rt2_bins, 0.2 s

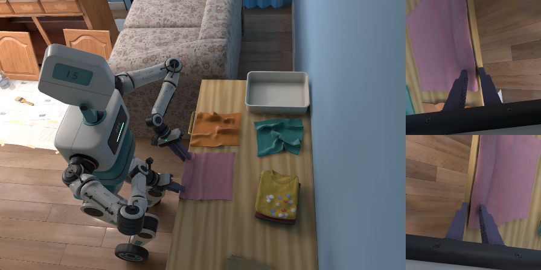R 371 -89 20, 49 21 -84, 86 0 51, 25. L 371 90 19, 49 -21 -84, -86 1 -51, 25. Base. Camera 756 -845 1493, -17 58 -79, 98 14 -11

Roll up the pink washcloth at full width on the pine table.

0 128 129 127 128 128 128 225 128 127 127 127 130 128 225 128 128 128
